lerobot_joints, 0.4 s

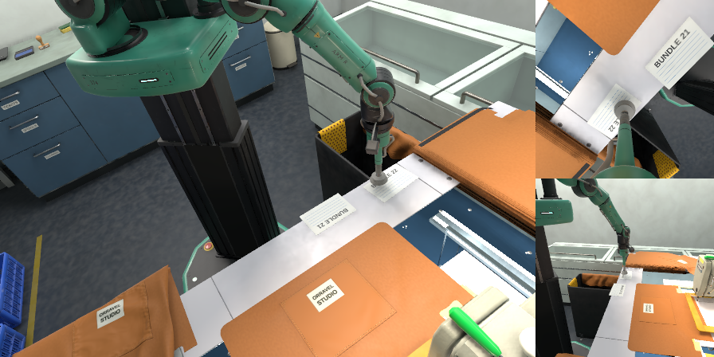R joints -96 84 18 40 -1 37 97, 2 536 31, 1 3 -100, 0 -100 -3, 40. Torso joints 936. Camera 668 553 725, -65 -32 -69, -25 95 -20
{"j1.pos": -96.4, "j2.pos": 83.6, "j3.pos": 17.6, "j4.pos": 40.2, "j5.pos": -1.0, "j6.pos": 36.8, "j7.pos": 97.2, "grip.pos": 100, "t1.pos": 936.3}

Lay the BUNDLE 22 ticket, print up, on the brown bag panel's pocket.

{"j1.pos": -96.5, "j2.pos": 85.2, "j3.pos": 16.9, "j4.pos": 39.1, "j5.pos": -0.9, "j6.pos": 37.0, "j7.pos": 97.2, "grip.pos": 100, "t1.pos": 936.2}
